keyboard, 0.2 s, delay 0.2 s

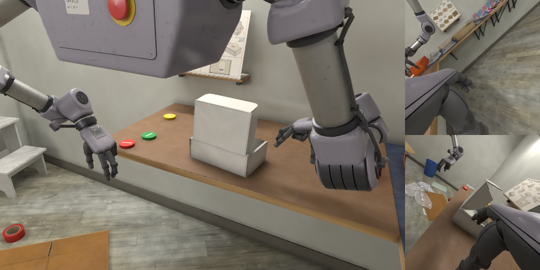R 297 409 769, -16 98 12, -79 -21 58, 96, tips 15 -12 123, 26 106 124, 5 106 125, -11 40 66, -27 38 60. L -313 473 745, 0 100 0, -81 0 58, 81, tips 15 1 124, 25 -95 126, 5 -94 125, -11 -40 66, -27 -38 60. Base. Camera 1350, 1 42 91, 100 -2 0

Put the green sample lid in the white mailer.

L> x1 B 4 41 -5.7
